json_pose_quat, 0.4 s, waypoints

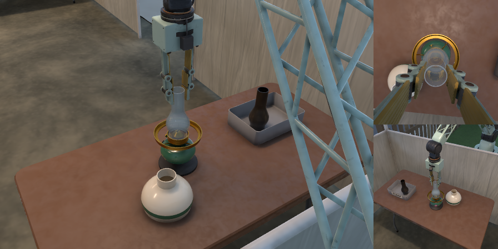R 888 -213 1030, 0 0 -100, 0 -100 0, 42. Camera 69 253 1611, 68 -42 -60, -52 -86 1
{"arm": {"position": [0.888, -0.213, 1.030], "rotation": [0.001, -1.000, 0.002, 0.000], "gripper": 0.042}}

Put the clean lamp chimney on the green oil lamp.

{"arm": {"position": [0.888, -0.213, 1.021], "rotation": [0.001, -1.000, 0.002, -0.001], "gripper": 0.030}}
